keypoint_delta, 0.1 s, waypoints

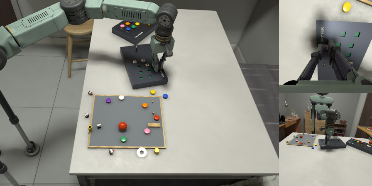R 134 731 789, 0 100 0, -95 0 -30, 14. Camera 789, 5 76 65, 100 -7 0

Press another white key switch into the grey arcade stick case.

R500501499494499499506499503
